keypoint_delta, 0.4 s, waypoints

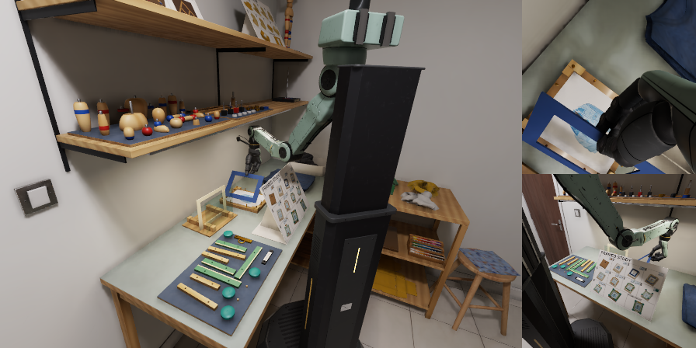R -68 559 1379, -26 77 -58, 31 64 70, 0, tips 20 46 148, 31 63 150, 8 63 150, -14 51 67. Base. Camera 741, 1 38 93, 100 -3 0

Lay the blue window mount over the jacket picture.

R498507492504517519505514521t502515495i498493497m499493496r500500500 B500500500
